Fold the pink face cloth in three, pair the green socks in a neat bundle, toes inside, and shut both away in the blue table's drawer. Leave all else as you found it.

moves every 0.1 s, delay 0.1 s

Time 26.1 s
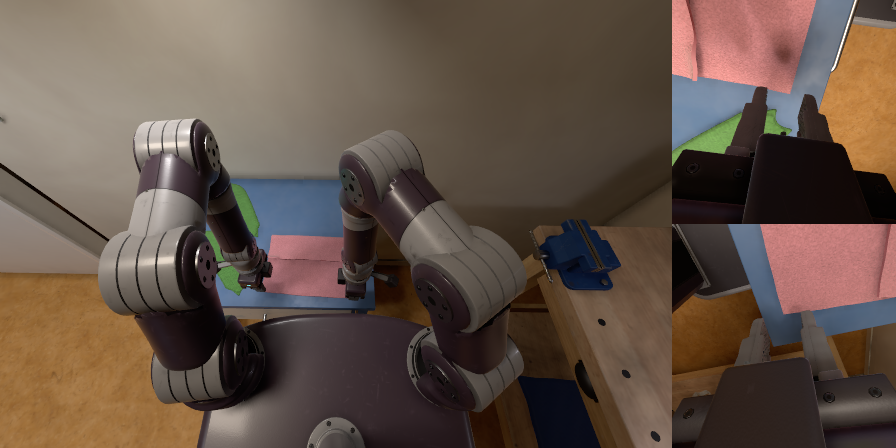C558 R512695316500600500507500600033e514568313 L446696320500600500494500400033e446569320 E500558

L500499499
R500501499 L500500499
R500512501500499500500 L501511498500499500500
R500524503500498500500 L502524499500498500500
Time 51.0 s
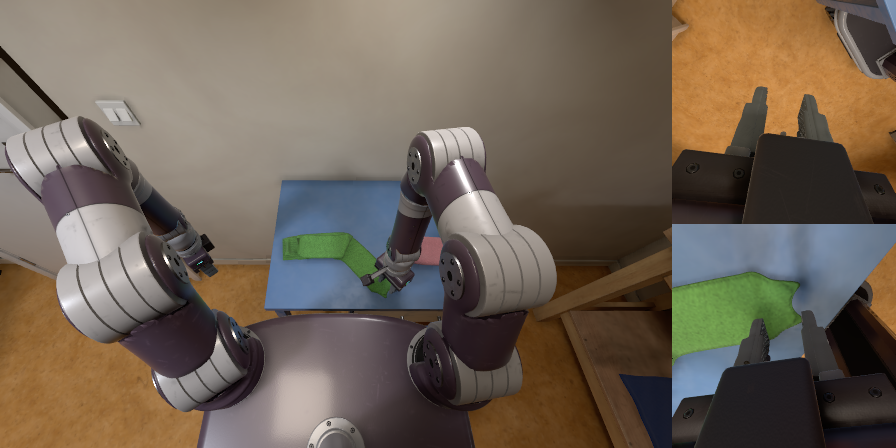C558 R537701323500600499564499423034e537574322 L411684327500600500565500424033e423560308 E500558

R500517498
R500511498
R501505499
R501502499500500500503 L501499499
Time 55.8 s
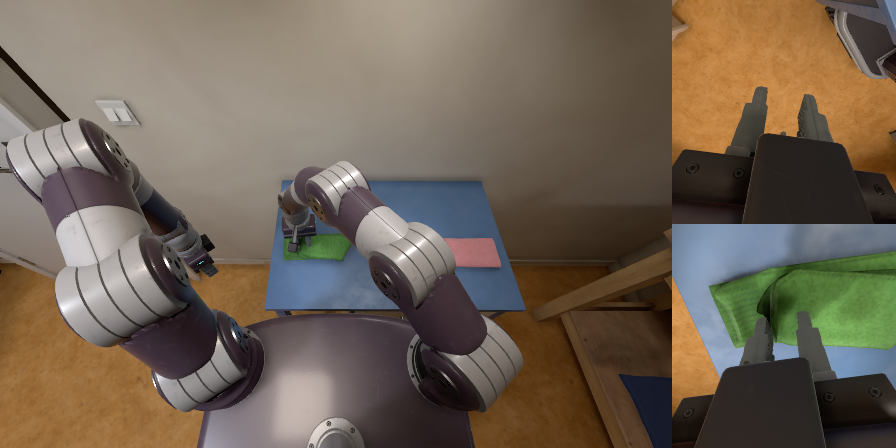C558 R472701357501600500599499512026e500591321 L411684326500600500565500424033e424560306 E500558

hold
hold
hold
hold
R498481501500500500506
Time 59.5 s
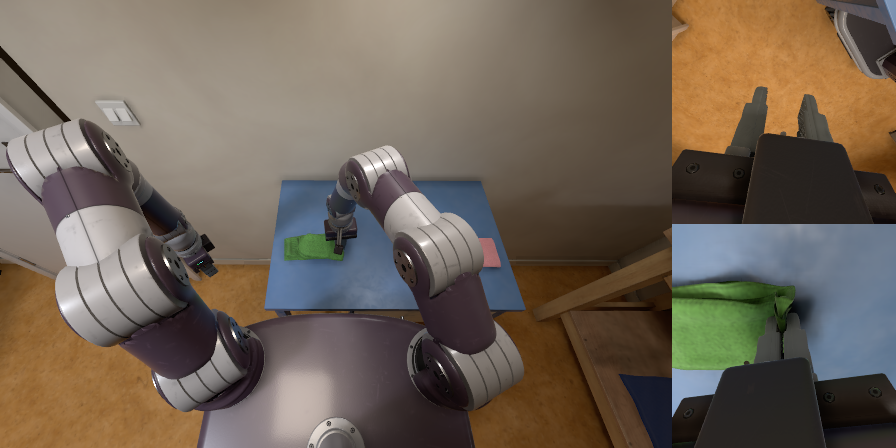C558 R502707359500600500599500512007e516589328 L411684326500600500565500424033e423560307 E500558

R497482498
R496477499
R497477499
R499485499
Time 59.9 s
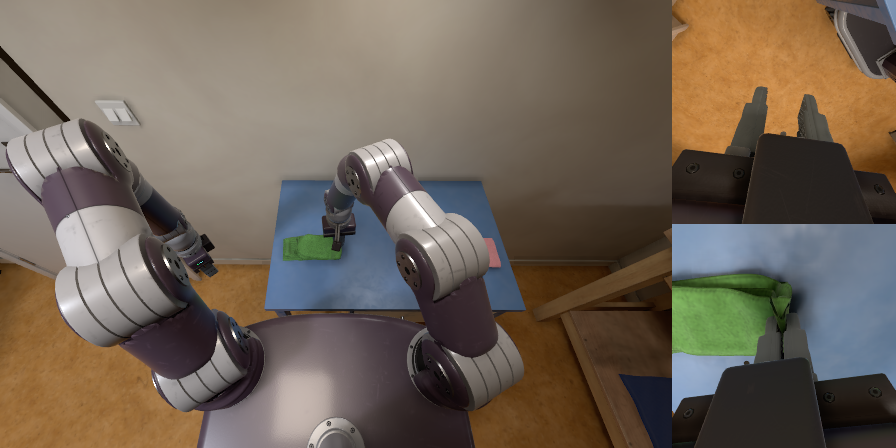C558 R500700358500600500599500512007e516584326 L411684326500600500565500424033e423560306 E500558

hold
hold
hold
hold
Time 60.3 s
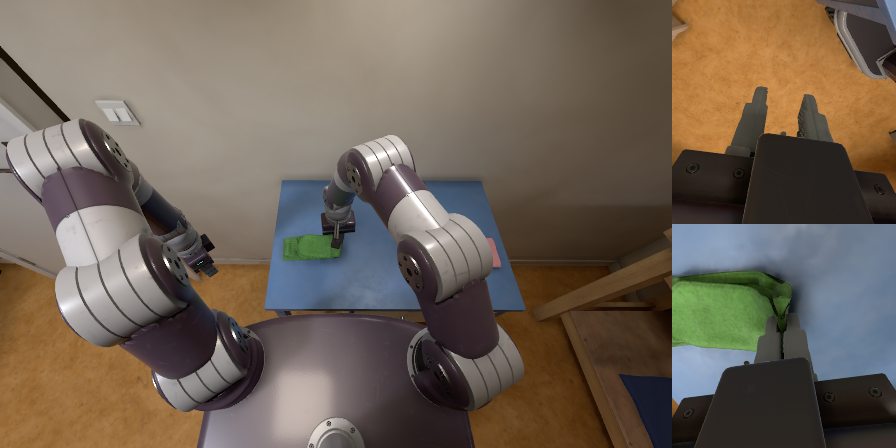C558 R500698358500600500599500512007e516581325 L411684326500600500565500424033e423560306 E500558

R485485498
R469472498
R457471498
R453482498
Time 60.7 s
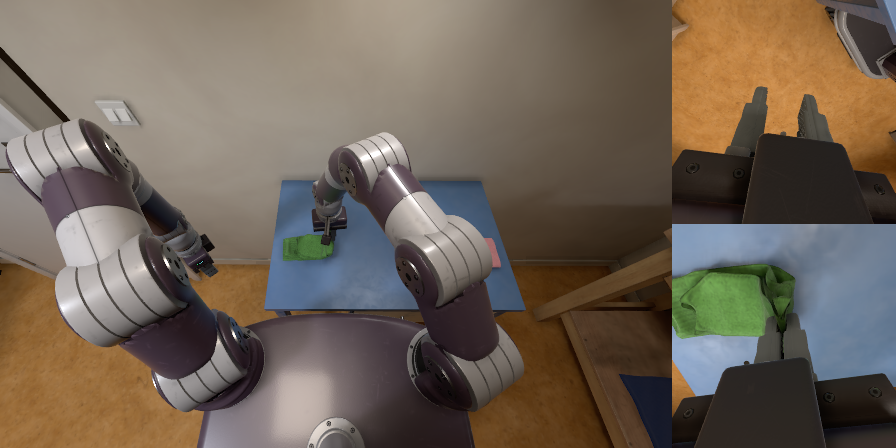C558 R492691358500600500599500512007e513578323 L411684326500600500565500424033e423560306 E500558

R451495498
R453506498
R459516498
R467523498
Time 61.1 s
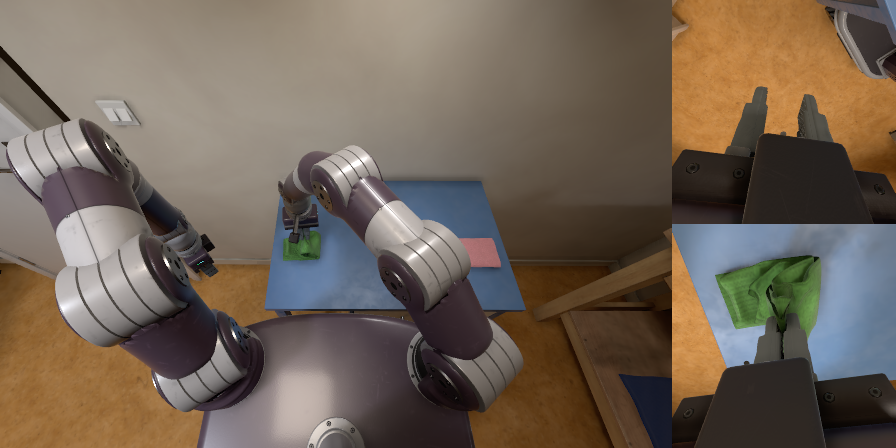C558 R472690357501600500599499512007e503581319 L411684326500600500565500424033e424560306 E500558

R475526498
R483524498500500501519
R489514499
R493504499
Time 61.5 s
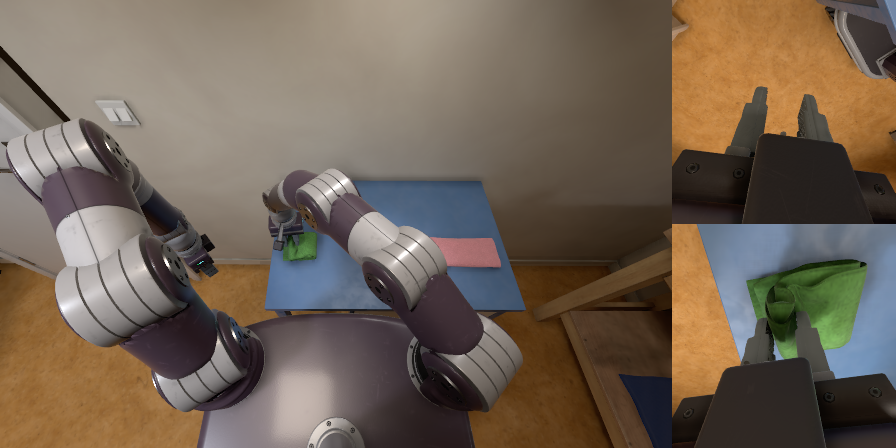C558 R462700356501600499599499512026e496594319 L411684326500600500565500424033e424560306 E500558

hold
hold
R501499499
hold
R501496499501501500512
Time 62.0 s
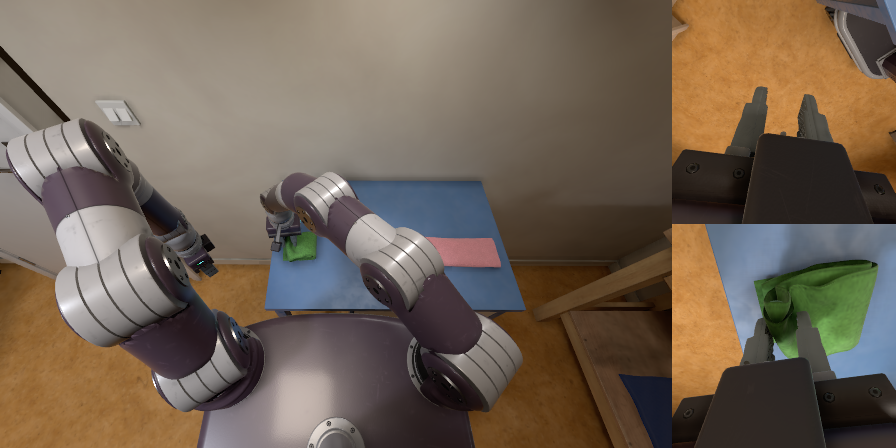C558 R461700356500600500599500512026e495596319 L411684326500600500565500424033e424560306 E500558

R499481499501502500500
R498467499500506500514
R500468499500519500500
R504480499500534500511
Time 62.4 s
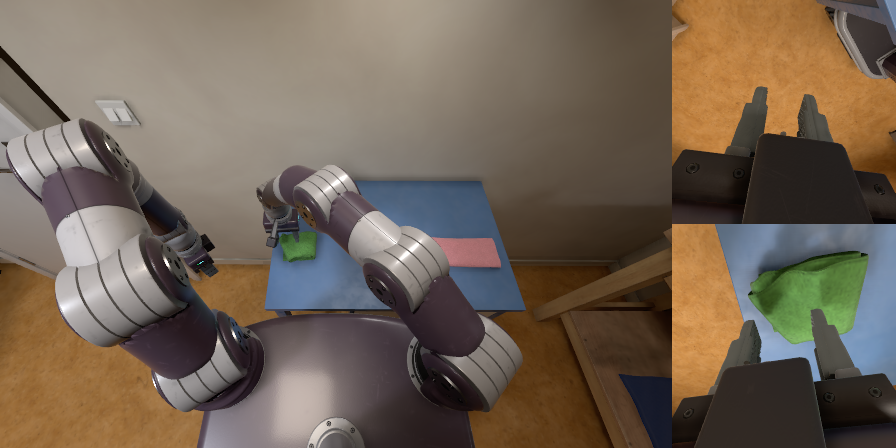C558 R460691356500600500600500505051e496590318 L411684326500600500565500424033e424560306 E500558

R507491500500541500500
R508496500500542500511
R509498499500543500500
R509499499500543500510
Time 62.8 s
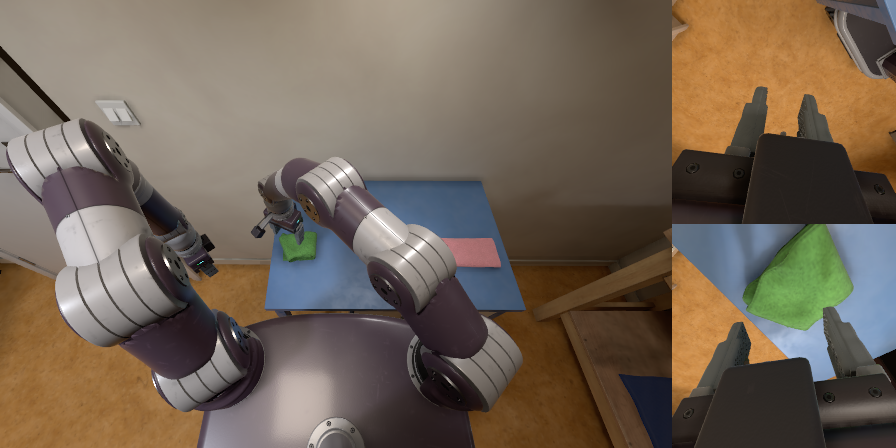C558 R463688357500600500586500450073e498585317 L411684326500600500565500424033e424560306 E500558

R508500499500542500500
R508500499500542500511
R508500499500542500500
R508500499500540500500
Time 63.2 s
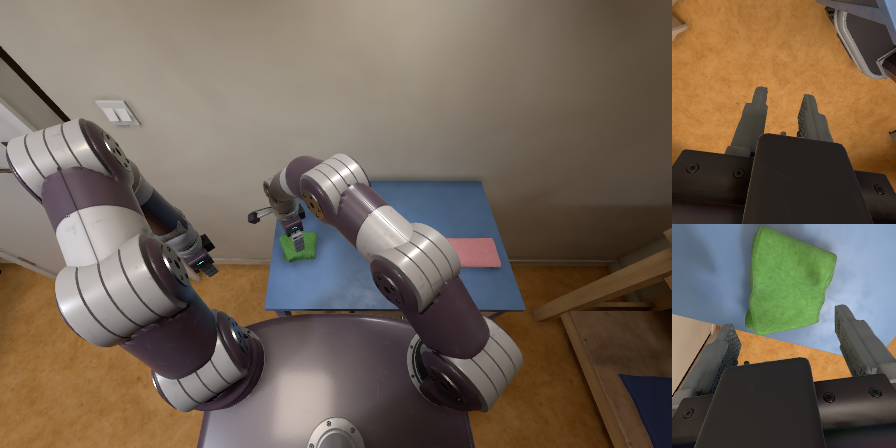C558 R466688357500600500541500409094e499584318 L411684326500600500565500424033e424560307 E500558

R506499499500526500500
R503499499
hold
hold
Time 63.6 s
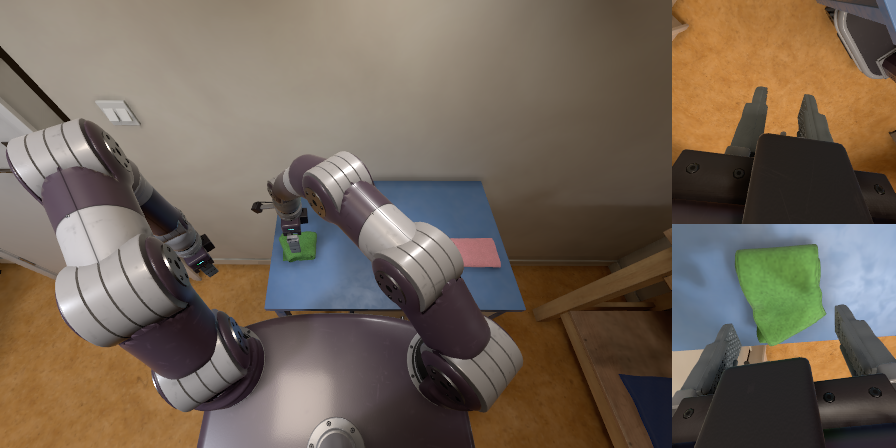C558 R467688357500600500511500401094e500583318 L411684326500600500565500424033e423560306 E500558

R503513499
R505526499
R507534498
R507533498
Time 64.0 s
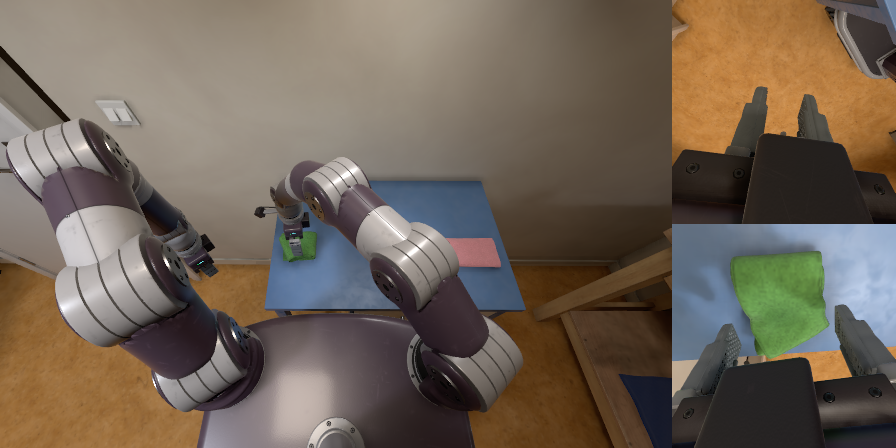C558 R468696357500600499512499401094e500587319 L411684326500600500565500424033e424560307 E500558

R505530498
R503525498
R502517499
R502510499
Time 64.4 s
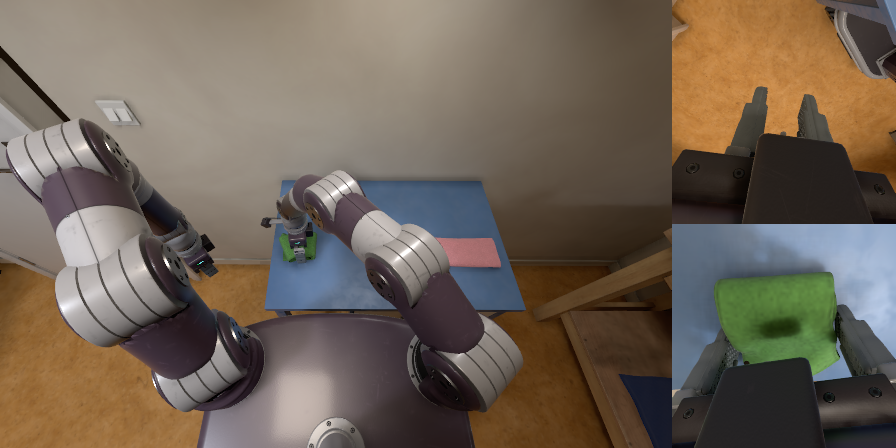C558 R470708356500600499512499401094e499597321 L411684326500600500565500424033e424560306 E500558

R501504499
hold
hold
R502501498
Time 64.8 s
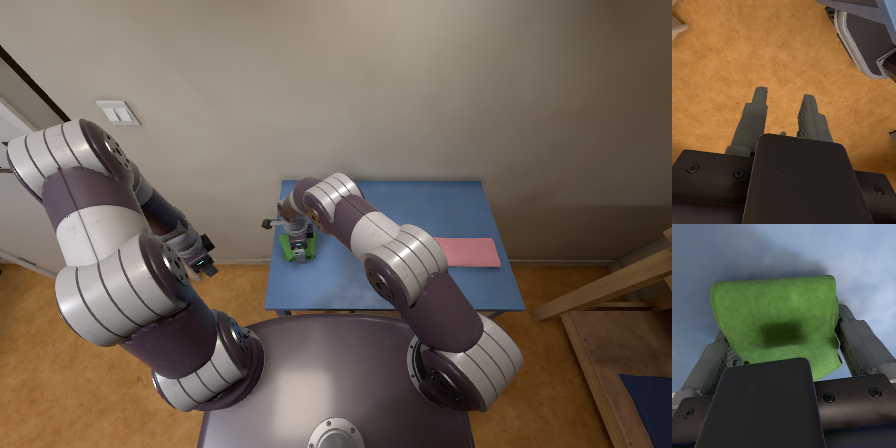C558 R470709357500600501512501401094e499599322 L411684327500600500565500424033e423560307 E500558

R502500498499500499460
R502499499499500499460
R501499498499500500490
R501500498499500500490
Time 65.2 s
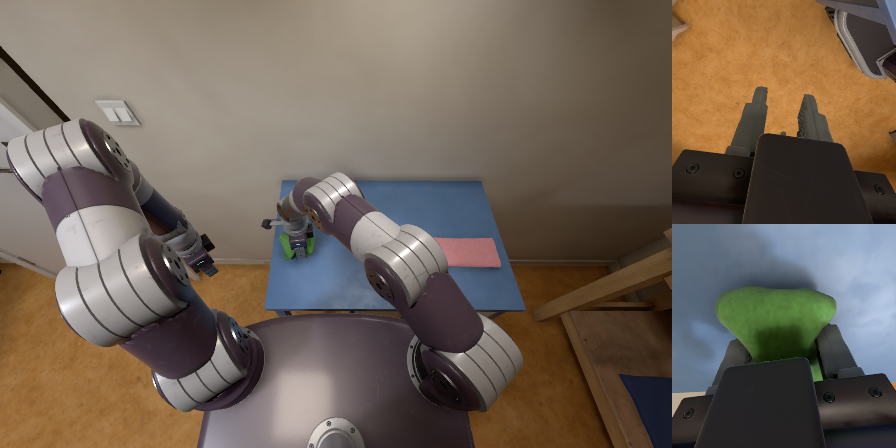C558 R470708357500600501512500401068e499598321 L411684326500600500565500424033e424560306 E500558

R501499498499500500490
R501500498499500500490
R501500499500500500490
R501500499500500500490
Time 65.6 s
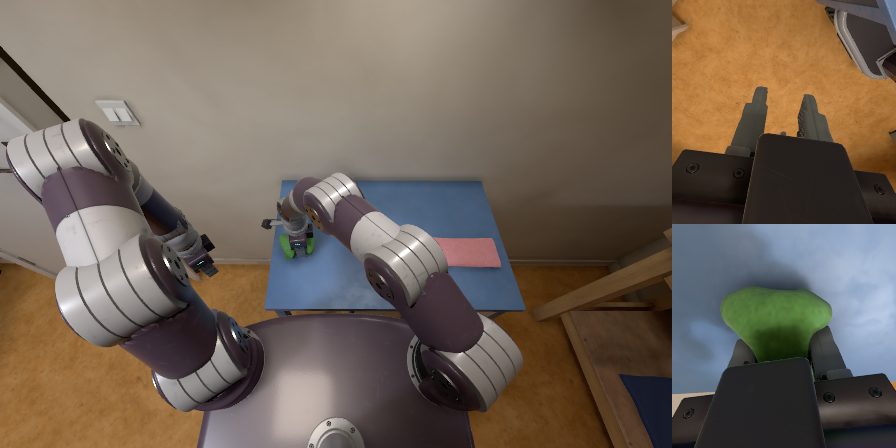C558 R470709356500600500512500401040e499599321 L411684326500600500565500424033e424560307 E500558

R501500499500500500490
R501500499500500500490
R501500499500500500490
R501500498500500500490
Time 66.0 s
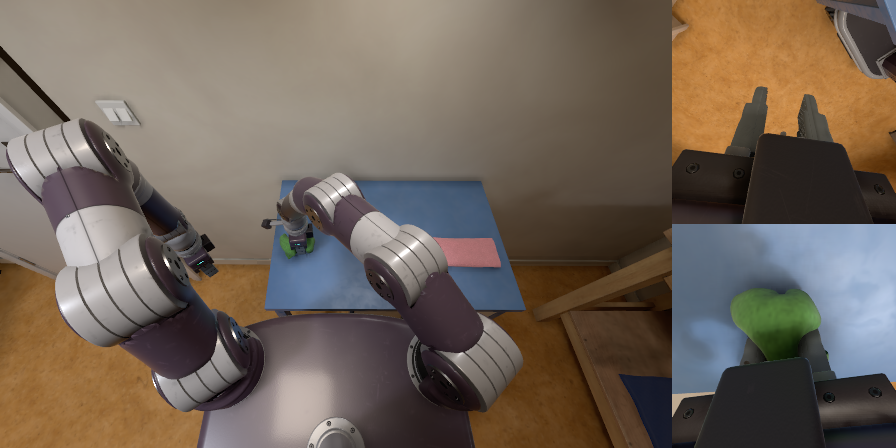C558 R470709356501600500512500401025e499599321 L411684326500600500565500424033e424560307 E500558

R501500498500500501490
R501500499500500501490
R501499499500500500490
R501498499500500500490
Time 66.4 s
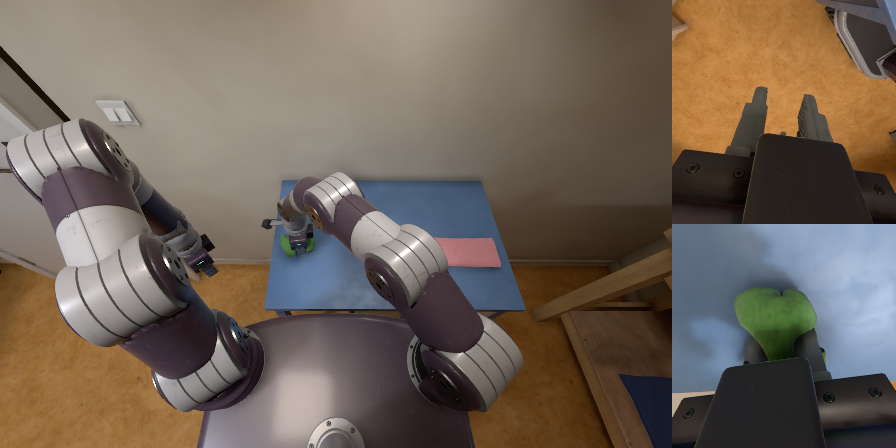C558 R470708356500600500512500401021e499598321 L411684326500600500565500424033e424560307 E500558

R501493499
R501478499500500500500
R502462499
R504454498500501500500
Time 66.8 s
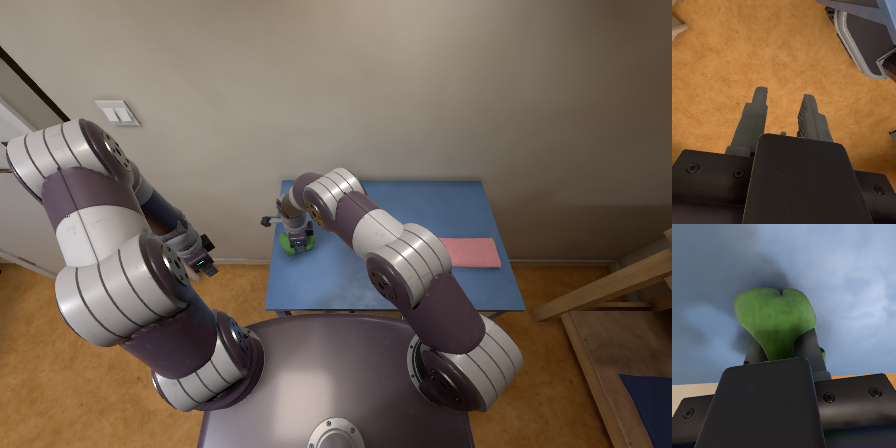C558 R470703356500600500512500401021e499595321 L411684326500600500565500424033e424560306 E500558

R509454497500503500500
R523463493499507499500
R538473489499511499500
R548484486500515500500
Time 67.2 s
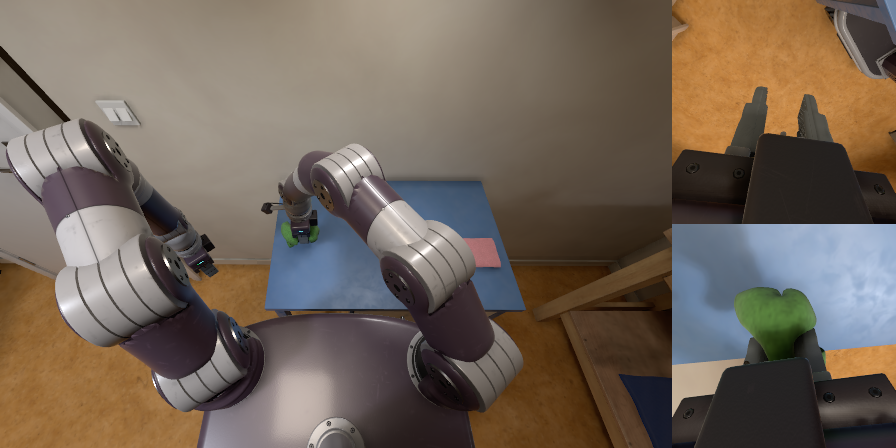C558 R476687354500600500506500400021e504579318 L411684326500600500565500424033e424560307 E500558

R552492485500516500500
R553496484499517499500
R553497484499517499500
R554497483500517499500
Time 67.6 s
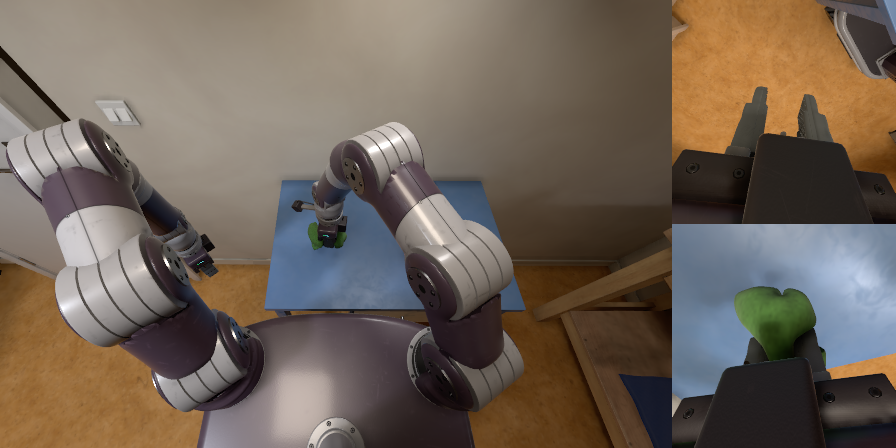C558 R497684349499600500484499401021e515569317 L411684326500600500565500424033e423560307 E500558

R554497483500517499500
R554496483500517499500
R553496484500517499500
R553497484500517499500
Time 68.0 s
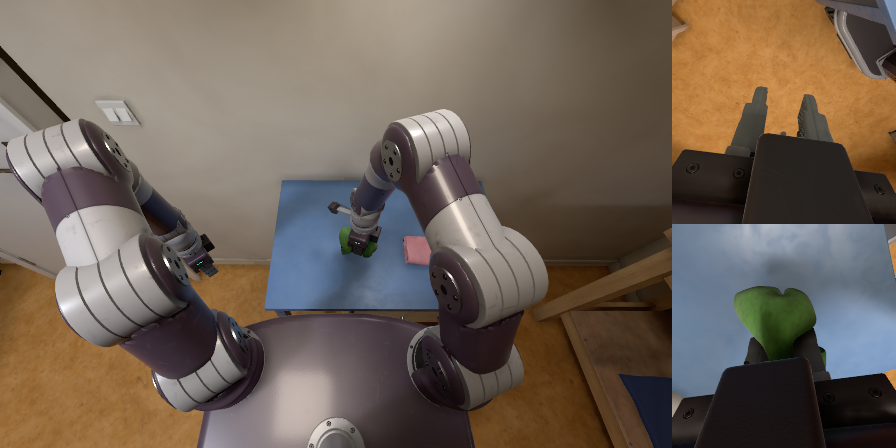C558 R518683343499600500462499408020e527562316 L411684326500600500565500424033e423560307 E500558

R550497485500516499500
R533498489500511499500
R514499495
hold
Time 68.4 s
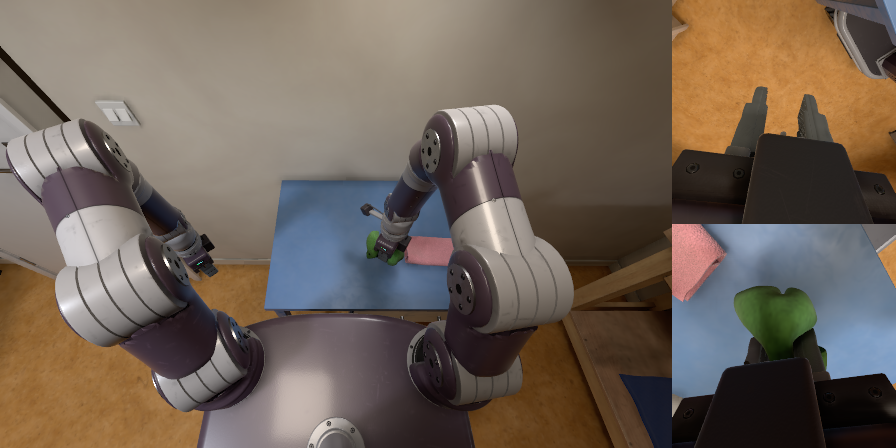C558 R534682338499600500446499416020e538559315 L411684326500600500565500424033e423560307 E500558

hold
hold
hold
hold
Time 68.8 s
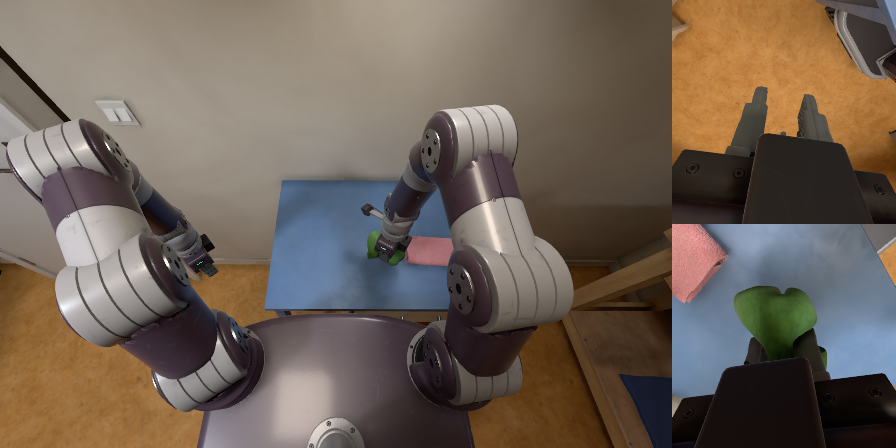C558 R535682338500600500446500416020e539559315 L411684326500600500565500424033e423560307 E500558

R501499499500502500500
hold
hold
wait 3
B498497500
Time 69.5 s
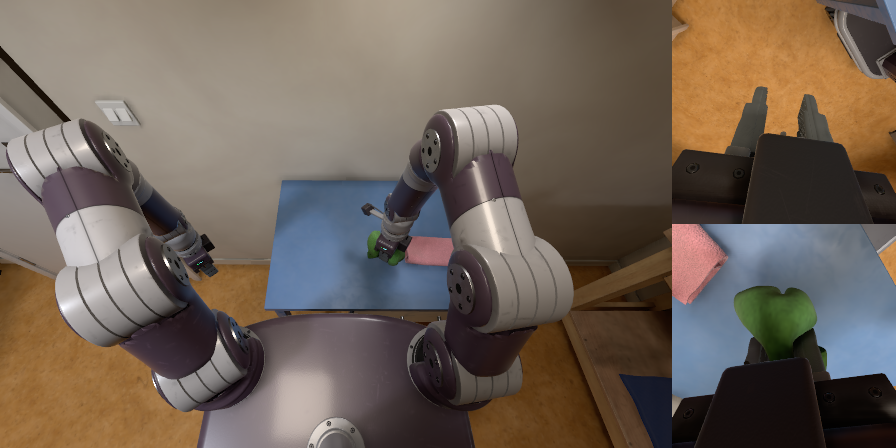C558 R535682338500600499445500416020e539559315 L411684326500600500565500424033e423560307 E500558

B494490500
B488482500
B483474501
R503499497 B478467501
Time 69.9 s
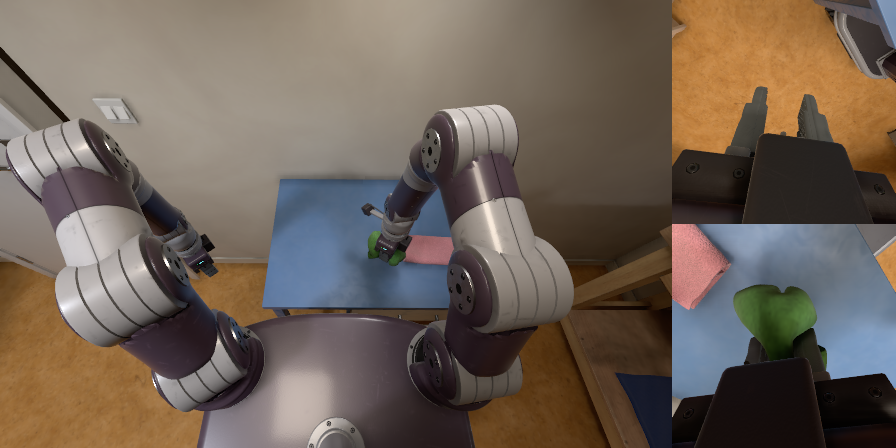C558 R536682337501600499445500416020e540559313 L412684326501600500565499424033e425560305 E500558

B474460501
B470454501
B466449501
B464446501
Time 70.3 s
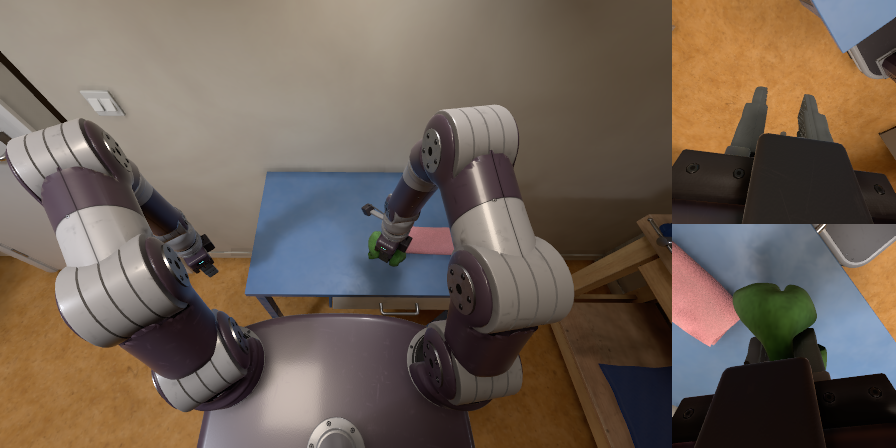C558 R535682338500600499445500416020e539559314 L411684326500600500565500424033e424560306 E500558

B462442501
B461440501
B459439501
B460440502
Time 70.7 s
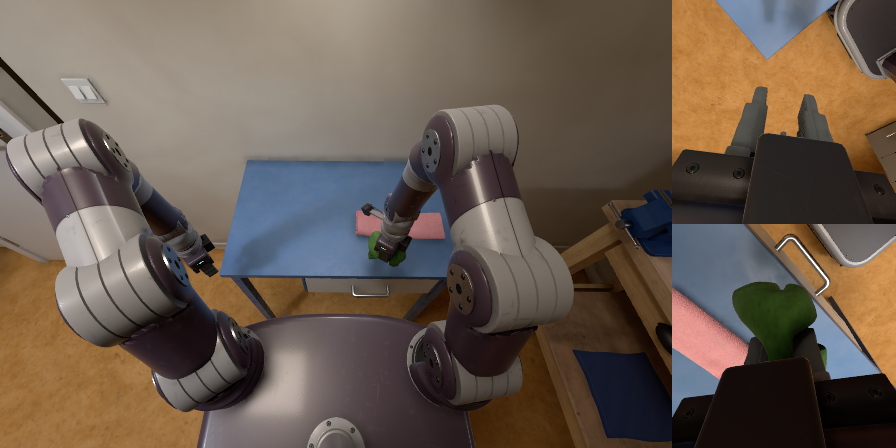C558 R535682338500600499445500416020e539559314 L411684326500600500565500424033e424560306 E500558

B461440502
B462442501
B464446501
B467451501
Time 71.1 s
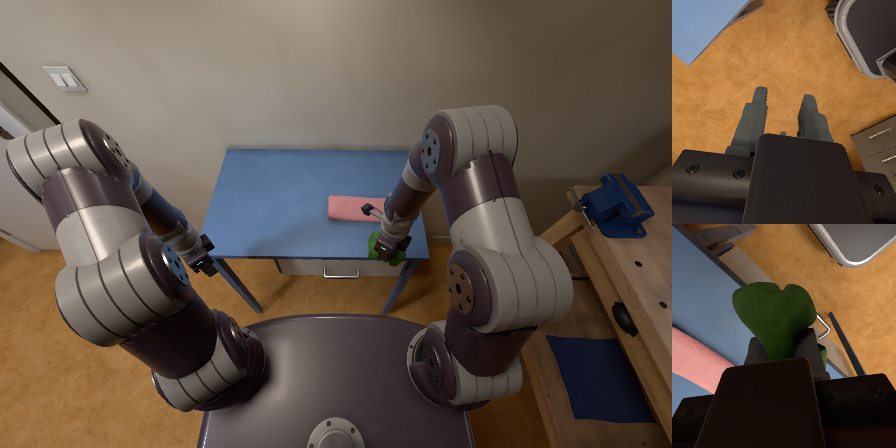C558 R534682338500600499445500416020e538559315 L411684327500600500565500424033e423560307 E500558

B471456501
B475461501
B479468501
B484475500
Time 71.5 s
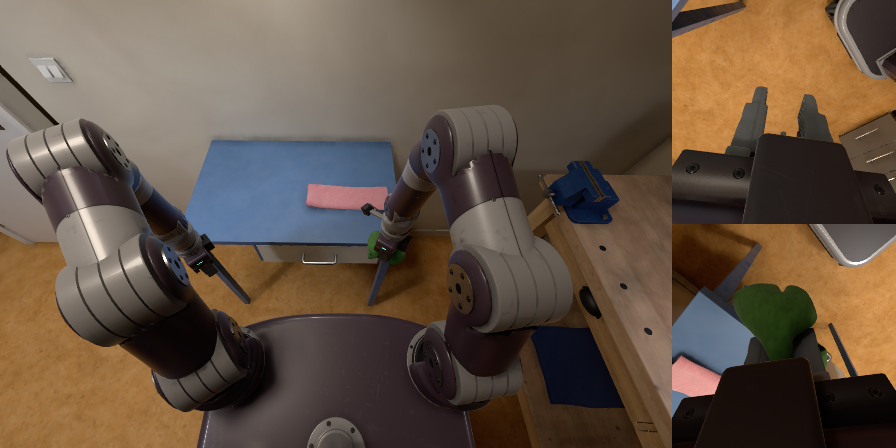C558 R534682338500600500445500416020e538559315 L411684327500600500565500424033e422560307 E500558

B489483500
B494491500
hold
hold
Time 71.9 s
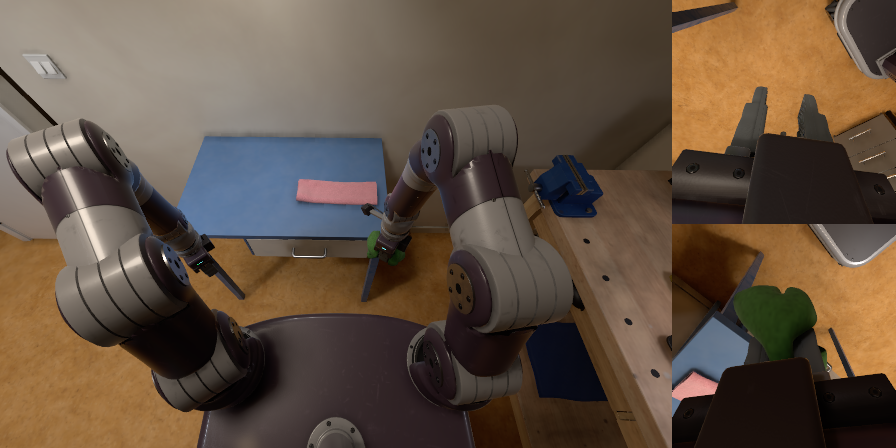C558 R534682338500600500445499416020e537559315 L410684327500600500565500424033e422560307 E500558

hold
hold
hold
hold
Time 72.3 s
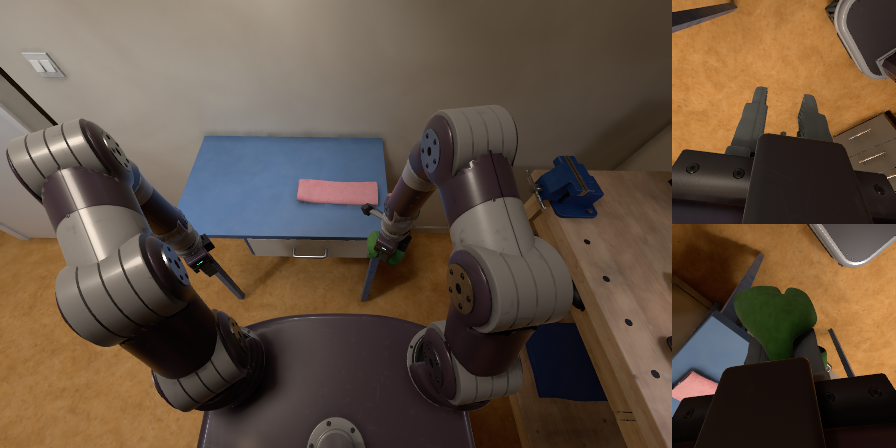C558 R535682338500600499445500416020e539559314 L411684326500600500565500424033e423560306 E500558

hold
hold
L520512508505507503500
L540525516509514505500
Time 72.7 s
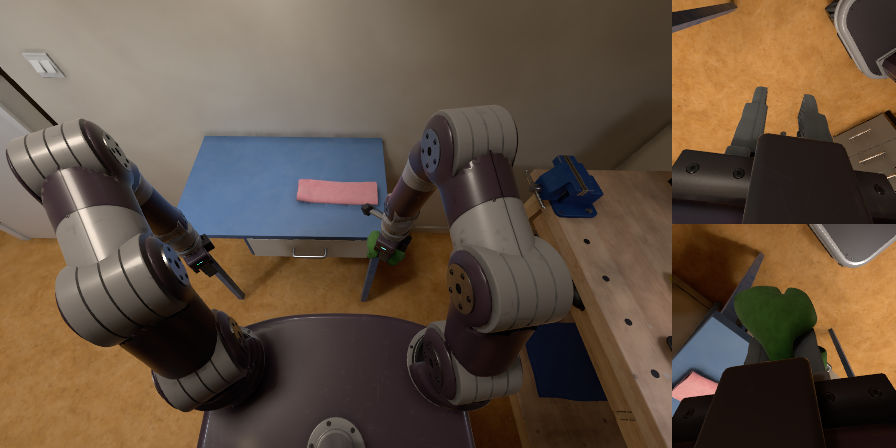C558 R535682338500600499445500416020e539559315 L411684326500600500565500424033e423560307 E500558

L552530520511517505500e531524529
L552530521513517505500e533527529
L553530522514517503500e536531528
Re500501500 L552530519514518502500e537535522
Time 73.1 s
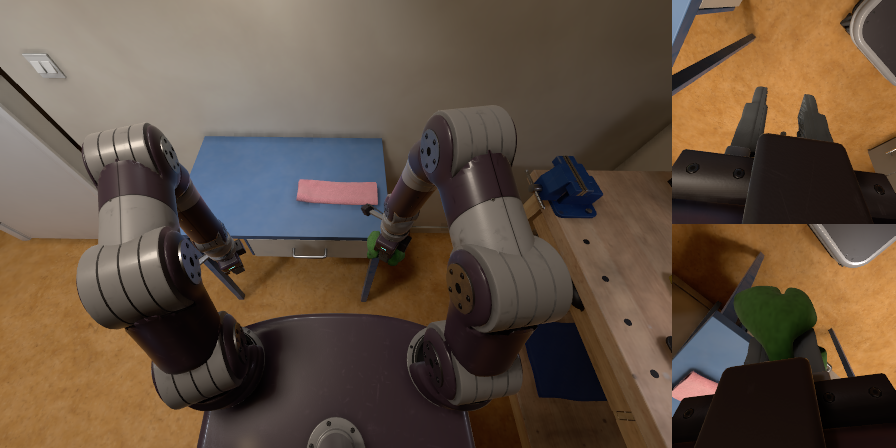C558 R535682338500600499445500416020e538559315 L428696334494599514547515413033e434569317 E500558

L552529520514518501500
L552530520514518500500
L552530520514517499500
L551530520514517498500
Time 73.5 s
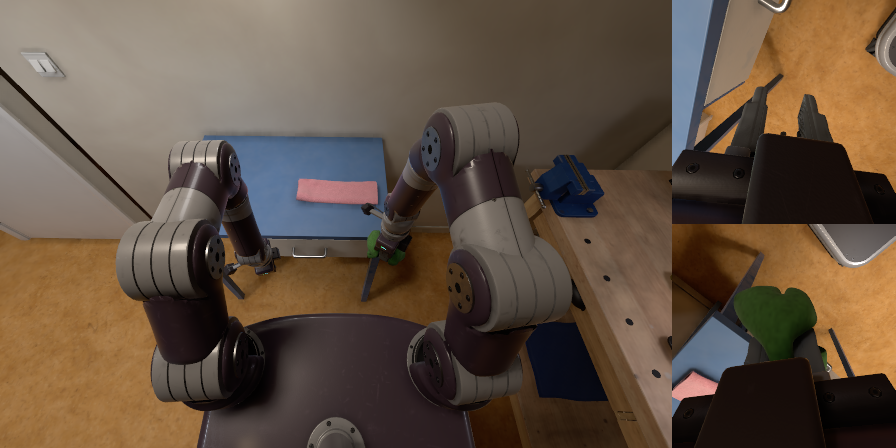C558 R535681338500600499445500416020e538558315 L449708343498594533524533409033e450584325 E500558

L551530520514518498500
L548528518514517498500
L531517511509511499500
L513505503
